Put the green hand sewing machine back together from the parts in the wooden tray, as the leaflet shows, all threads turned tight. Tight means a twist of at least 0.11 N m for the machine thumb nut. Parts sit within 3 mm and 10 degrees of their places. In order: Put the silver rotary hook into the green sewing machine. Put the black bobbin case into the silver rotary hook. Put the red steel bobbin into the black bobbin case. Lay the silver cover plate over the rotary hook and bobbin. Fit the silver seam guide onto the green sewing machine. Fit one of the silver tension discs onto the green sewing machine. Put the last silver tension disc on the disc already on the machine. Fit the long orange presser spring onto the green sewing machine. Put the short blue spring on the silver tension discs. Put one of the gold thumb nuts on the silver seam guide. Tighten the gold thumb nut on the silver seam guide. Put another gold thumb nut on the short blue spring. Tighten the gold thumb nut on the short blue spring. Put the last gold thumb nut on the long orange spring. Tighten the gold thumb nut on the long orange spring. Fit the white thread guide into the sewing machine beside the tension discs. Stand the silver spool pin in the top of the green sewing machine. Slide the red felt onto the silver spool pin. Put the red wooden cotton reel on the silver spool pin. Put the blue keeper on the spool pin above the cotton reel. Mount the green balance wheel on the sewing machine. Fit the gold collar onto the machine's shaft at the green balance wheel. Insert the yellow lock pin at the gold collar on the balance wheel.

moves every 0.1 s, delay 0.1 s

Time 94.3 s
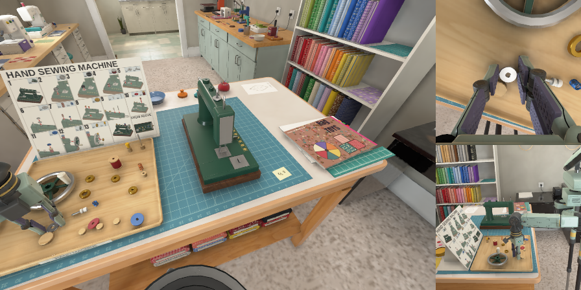C544 R391615302500600500570500571027e412555214 E483543

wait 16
R502485498
R507471495500499500500
R523472492500495500500
R540483492500491500500
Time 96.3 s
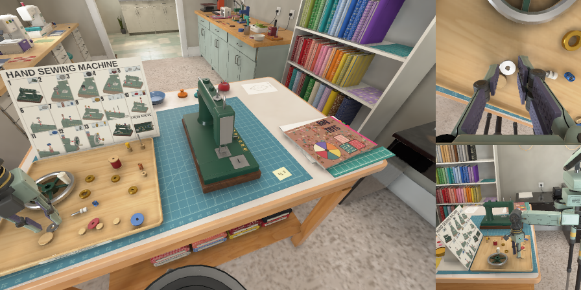C544 R393607300500600500569500572027e415550211 E483543

R550493501500490500500e507491493
R554501510500489500500e496505504
R554507513500489499500e493506511
R551510511500491499500e496497513
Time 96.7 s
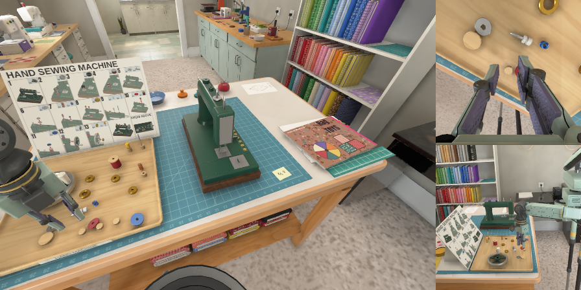C544 R416604301499600500557500582027e415549211 E483543

R540515508500494499500
R526519506500496499500
R512515503
R504509501
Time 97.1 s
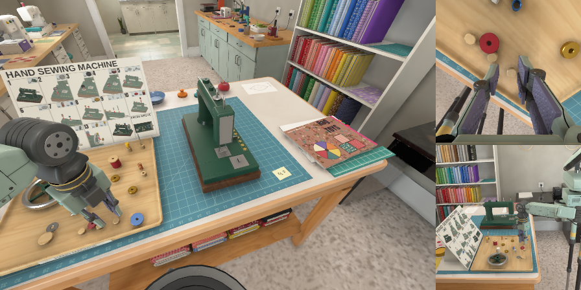C544 R430611304499600500550501587027e414547215 E483543

hold
hold
hold
hold
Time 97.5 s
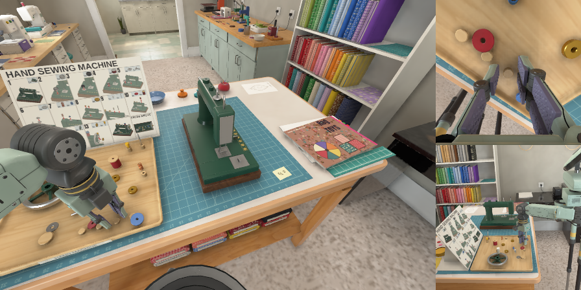C544 R431612304500600500550500587027e414548215 E483543

R498499500500501500511
R489491499500503500500
R479482497500506500500
R469479496500510500500
R462480495500513500500
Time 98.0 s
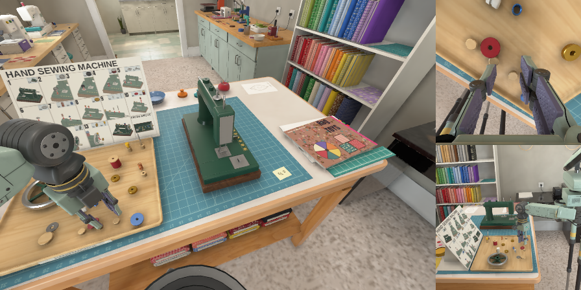C544 R424607303500600500556500583038e414549213 E483543

R458485495500515500500
R458491495499515500500
R458498495499515501500
R459504495500514501500
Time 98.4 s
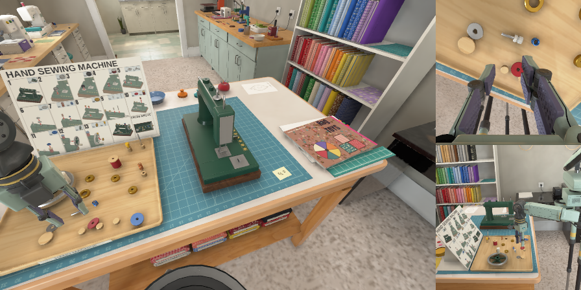C544 R406601302501600500573499569038e413553212 E483543

R465509496500511501500
R475511497500508501500
R487507498
R496502499500501501500
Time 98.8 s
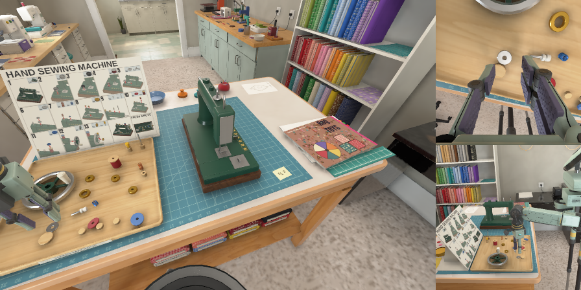C544 R393605300501600500582499557038e412557212 E483543

hold
hold
R500512502
R500523502500501500500
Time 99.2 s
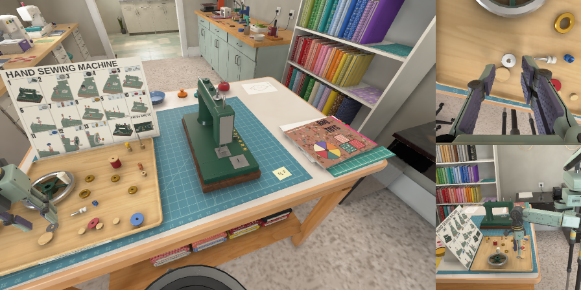C544 R392605300500600500582500557038e412558212 E483543

R500523502
R501516501
R501509500
hold
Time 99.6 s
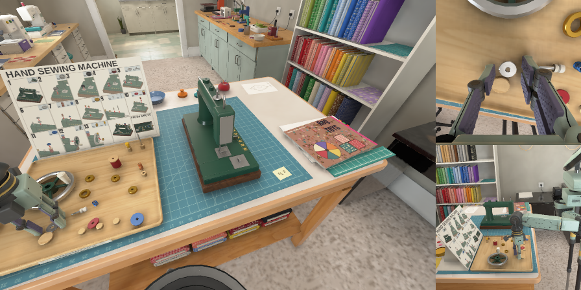C544 R393614301500600500583500556038e411561212 E483543

hold
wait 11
R500501500500500500490
R500501500500500500490
R500501500500500500490
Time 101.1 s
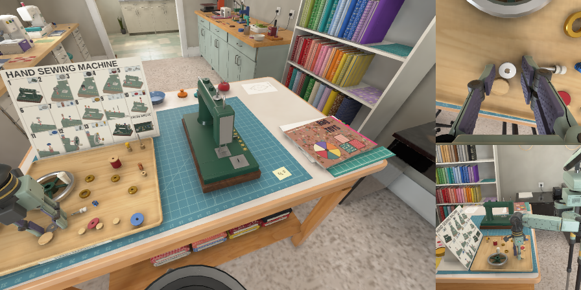C544 R392614301500600500583500556035e411561212 E483543

R499501500500500500490
R499501499
hold
hold
hold
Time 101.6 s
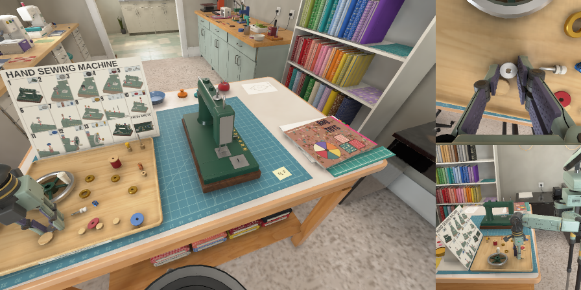C544 R392614301500600501583500556026e411561212 E483543

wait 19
R500488499
R503476498
R514472497
R526477496
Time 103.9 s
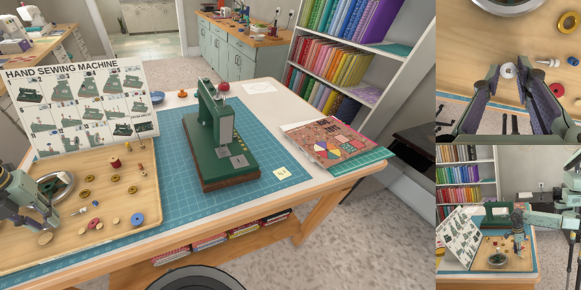C544 R395606300500600501583500556026e412557211 E483543

R537487500
R543498506
R546503508
R547505507e498497506
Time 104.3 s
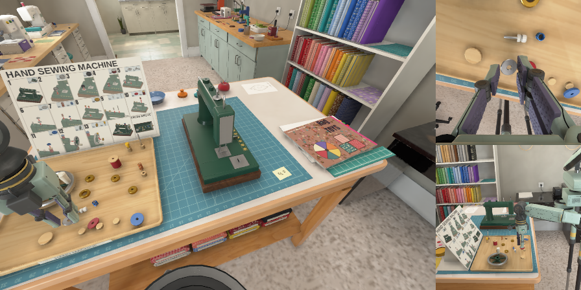C544 R413603301499600500583500556025e414553211 E483543

R546507507e496500508
R538508507e497497509
R518505503e499498504
Re499501501
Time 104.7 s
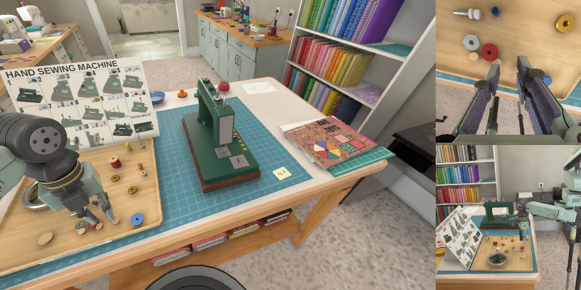C544 R428606303499600500583501556025e413552214 E483543

R500500500
hold
R499500500500502500519
R496500499500512500500
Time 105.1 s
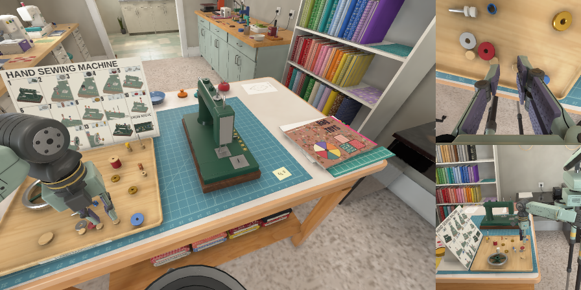C544 R428606303500600500584500555025e413552214 E483543

R494500499500523500500
R492500499500529500500
R491499499500533500500
R491499499500534501500
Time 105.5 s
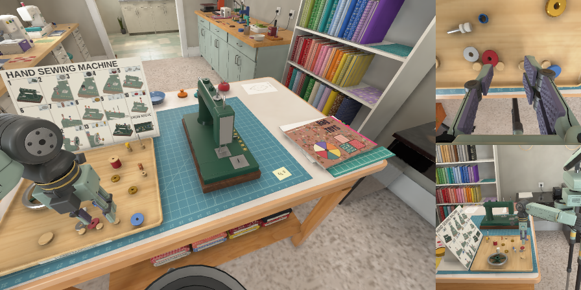C544 R425606302500600501599500516044e411558214 E483543

R492500499500534501500e500502499
R492500499499534500500e502495497
R492499499499534500500
R492499499500534500500e501500498
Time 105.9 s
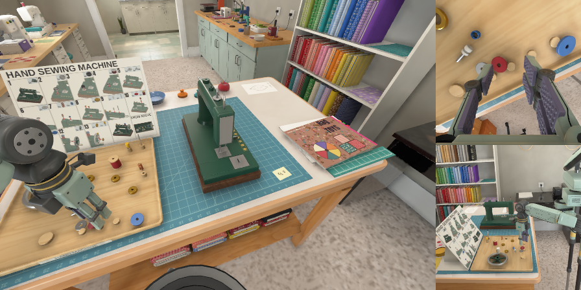C544 R421606302500600500594500465044e411560213 E483543

R492500499500534500500e502496497
R492500498500534500500e500503499
R492500499500535500500e501499498
R492500499500534500500e502495498
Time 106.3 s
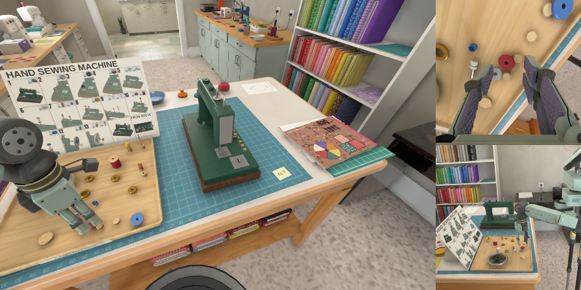C544 R418606301500600500563500422044e411559212 E483543

R493499499500534501500e500502499
R492500499500534501500e499505500
R492500499500534500500e502496498
R492500499500534500500e501498499
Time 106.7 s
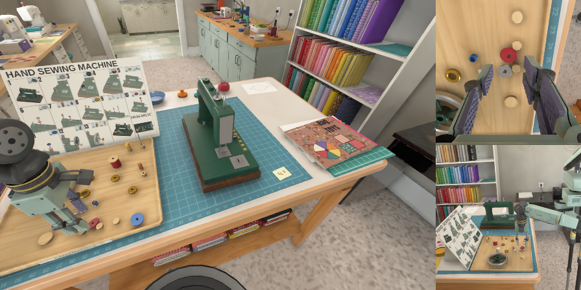C544 R414606301500600500515500401044e412559212 E483543

R492500499500533500500e500501500
R491500499500534500500e502495499
R492499498500533500500e502496499
R493499498500529500500
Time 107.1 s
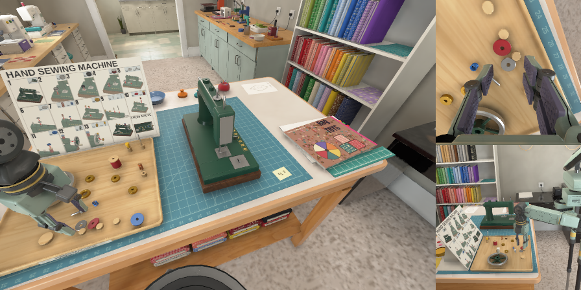C544 R410605301500600500465500406044e412558211 E483543

R494500499500521500500
R497500500500511500500
hold
R500500500
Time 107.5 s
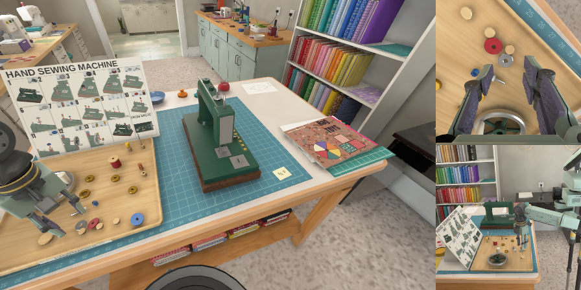C544 R409605300500600500447500415044e411560211 E483543

hold
R500502500
R500511500
R500520500500501501500
R500519500
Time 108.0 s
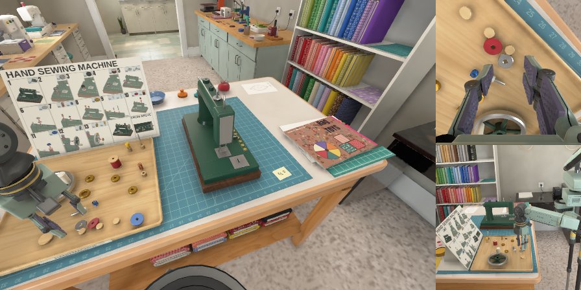C544 R409609300500600500447500415044e411563211 E483543

R500514500500500500500
R500509499
R500506500
hold
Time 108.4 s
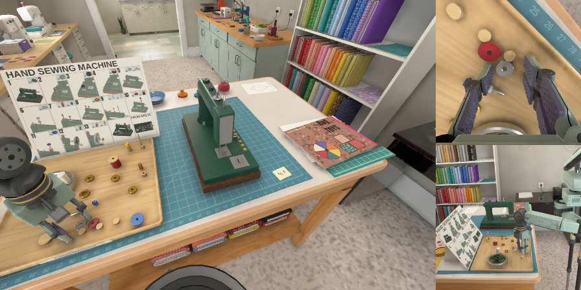C544 R409614300500600500447500415044e411565211 E483543

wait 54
R500500500
hold
hold
hold
hold
R500500500500500500490
R500500500500500500482
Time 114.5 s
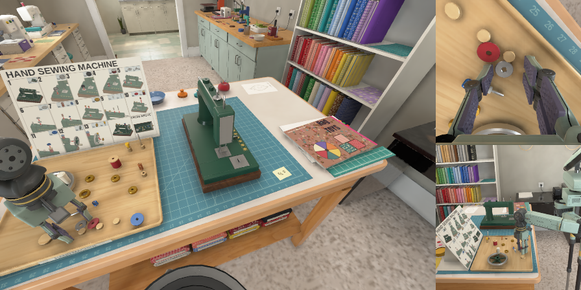C544 R409614300500600500447500415044e411565210 E483543

hold
hold
hold
hold
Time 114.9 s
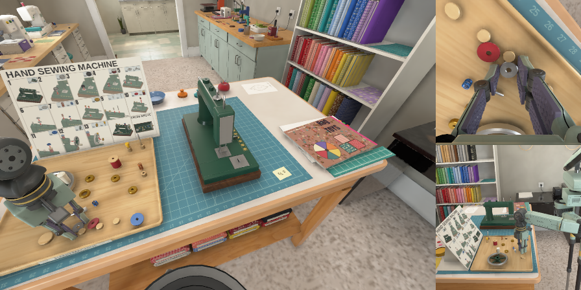C544 R409614300500600500447500415026e411565210 E483543

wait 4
R500501500500500500504
hold
hold
hold
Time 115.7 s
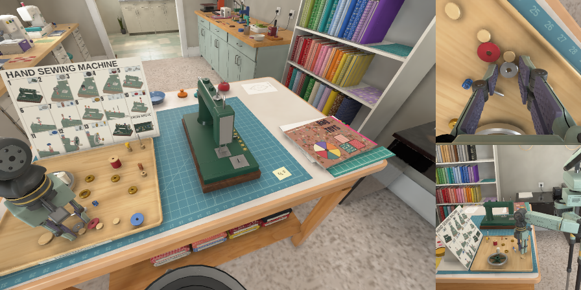C544 R409614300500600500447500415030e411565211 E483543

hold
hold
hold
hold
R500501500500500500494
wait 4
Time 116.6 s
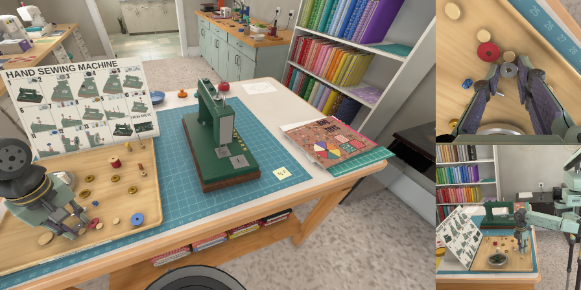C544 R409614300500600500447500415026e411565211 E483543

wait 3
R499494501
R500488500500499500500
R509490494500492500500
R516497489500485500500
